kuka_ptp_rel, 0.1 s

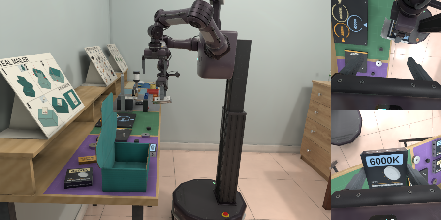R joints 92 15 -102 111 -54 -3 13, 350 116 151, -3 42 -91, 17 90 41, 88. L joints 138 53 -118 122 -78 33 -113, 404 193 321, 0 -13 -99, -100 0 0, 102. Torso joints 809. Base. Camera 370 1581 504, -2 -96 -28, -100 1 3

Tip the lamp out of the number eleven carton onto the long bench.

R: PTP_REL {A1 -0.83, A2 -2.19, A3 0.70, A4 -3.57, A5 -1.74, A6 0.87, A7 5.66}
R: GRIP(83.4)
L: PTP_REL {A1 1.47, A2 -1.61, A3 -1.28, A4 -0.18, A5 -0.16, A6 0.44, A7 0.13}
SET_torso({t1 0.8})
